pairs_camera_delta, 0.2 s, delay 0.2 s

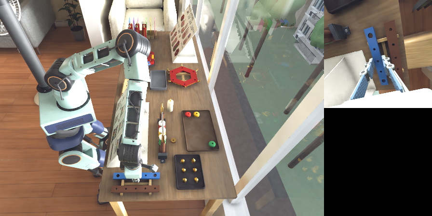R -114 300 909, -3 55 84, 2 84 -55, 28. Base. Camera 921, 2 -66 -75

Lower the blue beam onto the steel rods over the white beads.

position x=+11 y=-30 z=-41 rotation rx=-0.2 ry=-2.7 rz=-4.1 grip=-12 | base forward=+0 left=+0 turn_left=+0.0
